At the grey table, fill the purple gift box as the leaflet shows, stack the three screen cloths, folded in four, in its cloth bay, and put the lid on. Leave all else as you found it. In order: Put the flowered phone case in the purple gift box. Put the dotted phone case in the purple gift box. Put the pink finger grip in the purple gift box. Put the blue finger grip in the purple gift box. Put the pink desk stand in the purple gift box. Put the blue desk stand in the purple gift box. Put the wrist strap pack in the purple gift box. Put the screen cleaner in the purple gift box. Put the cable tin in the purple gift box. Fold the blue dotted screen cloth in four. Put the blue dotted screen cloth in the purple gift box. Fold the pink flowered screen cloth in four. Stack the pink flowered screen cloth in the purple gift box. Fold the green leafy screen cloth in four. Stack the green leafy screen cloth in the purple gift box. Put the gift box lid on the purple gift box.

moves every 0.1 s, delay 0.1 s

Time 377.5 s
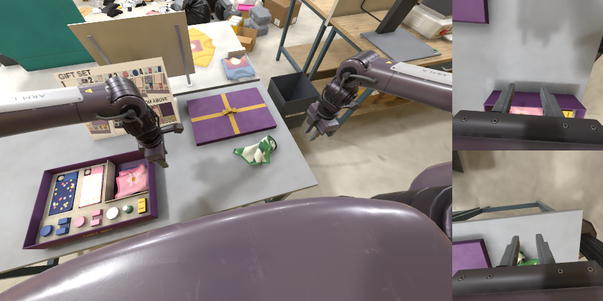C560 R578642349500600499524499403028e612548289 L439641321500600499524499403045e387541277 E486560

B500472500
B500476500
B500481500
B500485499
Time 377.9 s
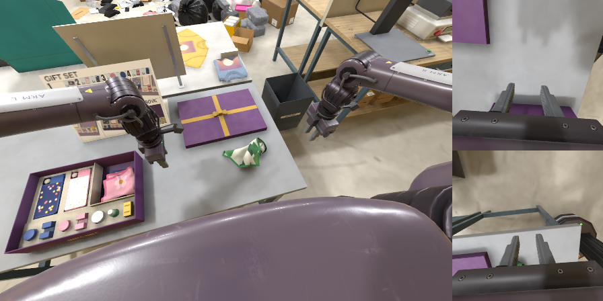C560 R578642349500600499524499403028e611548289 L439641321499600499524499403045e386541277 E486560

B500489499
B500494500
hold
hold
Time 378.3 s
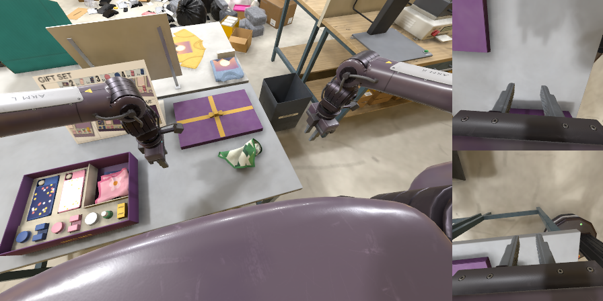C560 R578642349500600499524499403028e612548289 L438641321499600499524499403045e386541277 E486560

hold
hold
hold
hold
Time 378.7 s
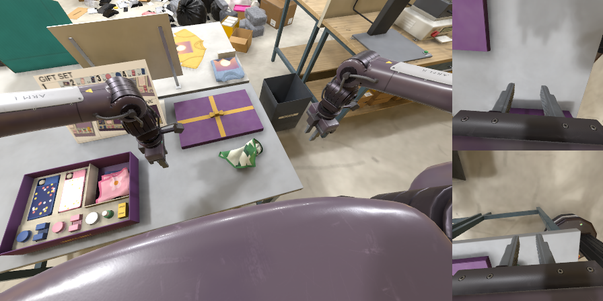C560 R578642349500600499524499403028e613548289 L439641321500600499524500403045e388541278 E486560

hold
hold
R498499498 L500500499
R491499497 L506501502
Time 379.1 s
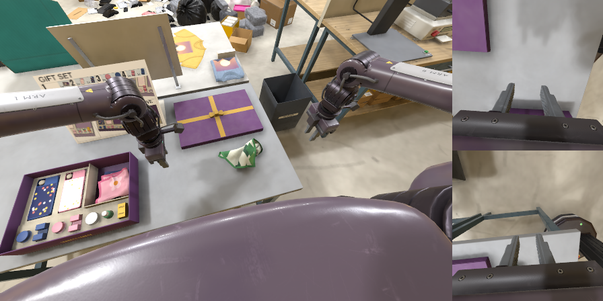C560 R578642349500600499524499403028e613548289 L439641321500600499524499403045e387541278 E486560

R484499495 L514501505
R477499493 L520502508
R472499492500500500503 L525503509500499500503
R468498491 L527504510
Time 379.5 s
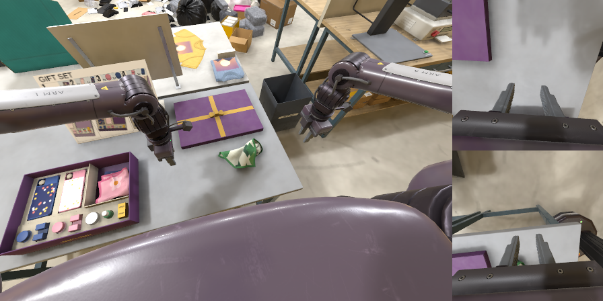C560 R570643347500600499524499403028e612548291 L446642324500600499524499403045e392542282 E486560

R467498490501500500504 L528504511501500500504
R466499490 L529504512501500499500
R466499490500500500506 L529504511501499499505e527504515
R467500490 L529503511
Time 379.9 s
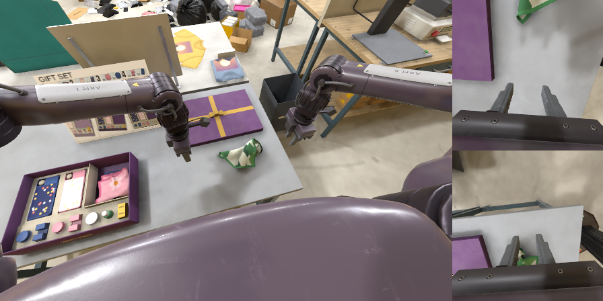C560 R556642343500600500524500403029e608548296 L459644329500600500525500403050e402545289 E486560

R467501490 L529503511
R467503490501500500500e484499518 L529504511
R467504491e482499519 L529504511
R468506491502500501500e480503518 L527506511500499500503
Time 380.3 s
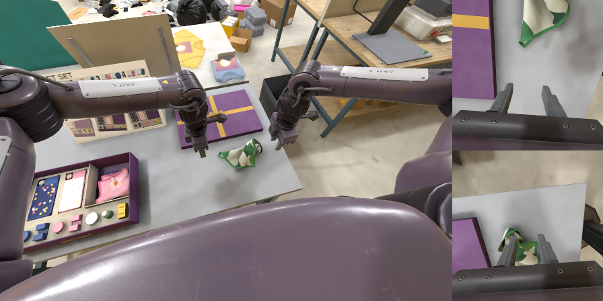C560 R541644339500600501524501403034e601547304 L472646335500600500525500403050e415547295 E486560

R468508490502501501503e481504517 L526510510
R471510491502501501500 L524515509
R473512492 L521518509
R479517493501500500500 L517522507
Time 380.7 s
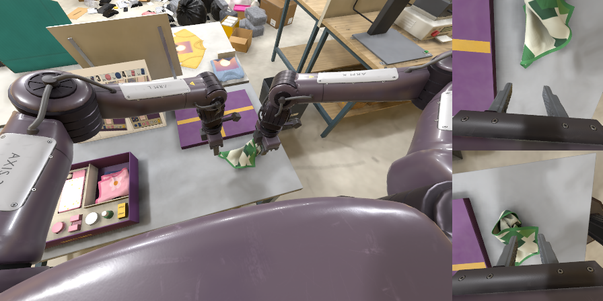C560 R528648336499600503523503403034e593549311 L484651340500600499526499404053e429551298 E486560

R485522495 L514524506
R492525497 L509524503
R496524498 L504522500
R498519498 L501518499
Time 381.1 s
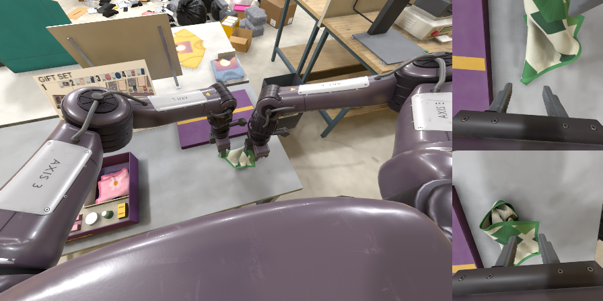C560 R523657334499600504523504403037e587554315 L489661342500600499526499404053e440559298 E486560

R499513498 L499513499
R500506499 L499506499
R500501499
L499499498501500500500
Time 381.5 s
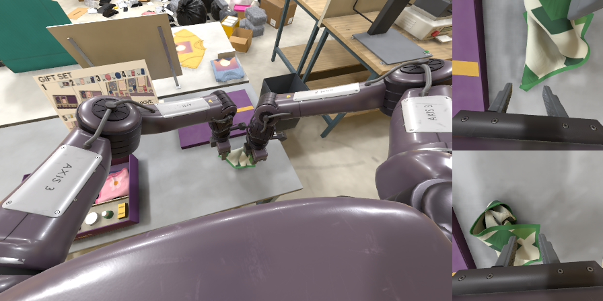C560 R522663334499600504523504403037e585557316 L490667343500600499526500403053e442563297 E486560

hold
L498499499
hold
hold
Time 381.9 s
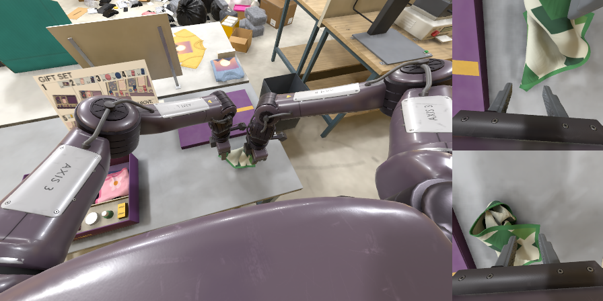C560 R522663334499600504523504403037e585557316 L490667343500600500526500403053e442563297 E486560

hold
L499498498
hold
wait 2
R499506500 L499503498
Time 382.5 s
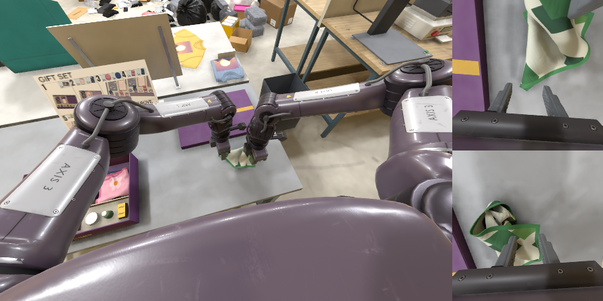C560 R523663334499600504523504403037e585557316 L490667343500600500526500403053e441563297 E486560

R499512501500500500497 L499506498
R499514501e493506503 L499507498
R499512501e494503503 L498506498
R499507500
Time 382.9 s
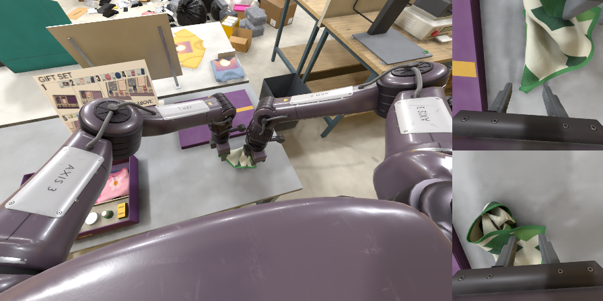C560 R522669335499600504523504403037e584559316 L489670342500600500526500403053e442564297 E486560

L499500498
hold
hold
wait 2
R500501499 L499501498
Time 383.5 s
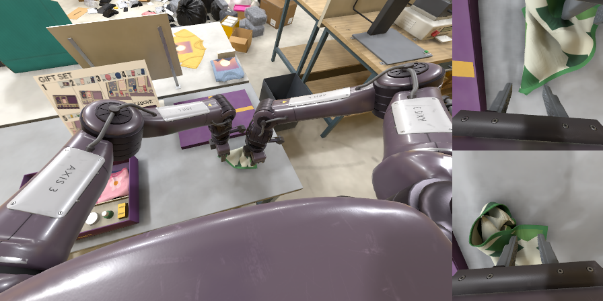C560 R522670335499600504523504403034e583559317 L489671342500600500526500403053e442565297 E486560

R500504499 L499504498
R499504499 L499504499
R499502499 L499503499
R500501499 L499502498
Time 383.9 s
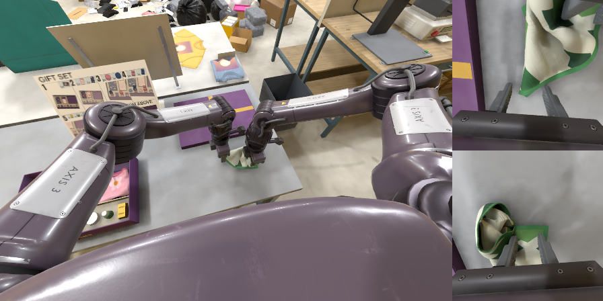C560 R522672335499600504523504403034e582560317 L489672342500600500526500403053e443566296 E486560

L499502498
R499500499
R499500499 L499501498
R499501499 L499502498
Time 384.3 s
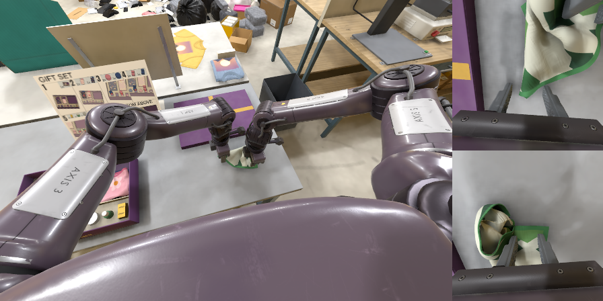C560 R522672335499600504523504403034e582560317 L489673342500600500526500403053e443566296 E486560

hold
R500501499500500500496 L499501498500500500493
hold
R500500498500500500495
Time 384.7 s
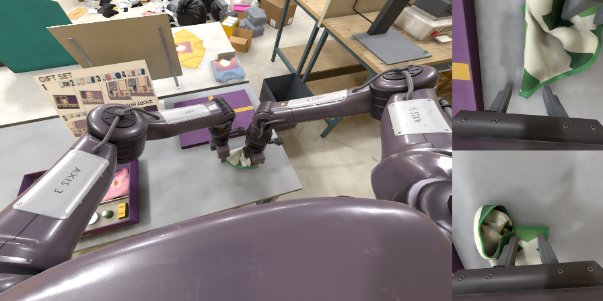C560 R522673336499600504523504403034e582561317 L489673343500600500526500403053e443567296 E486560

R500501498
hold
hold
R499501499500500500496 L499502499500500500495
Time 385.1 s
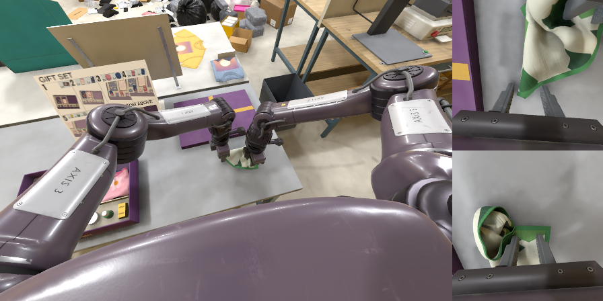C560 R522673336499600504523504403029e582561317 L489673342500600500526500403046e443567296 E486560

hold
L499502499501500500497
hold
R500502498500500500497 L498502499500500501496
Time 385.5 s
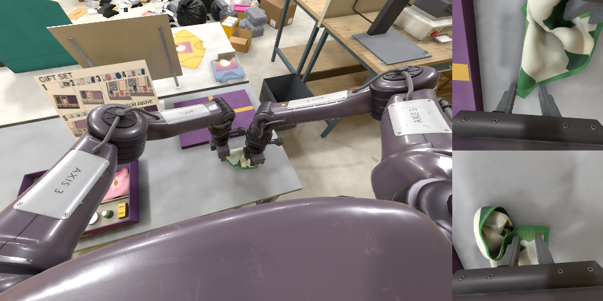C560 R522673336499600504523505403026e582561317 L489673343501600500526500403038e443567297 E486560

hold
R500501498
L498501499
R500502498500500499495 L498501499501500500493
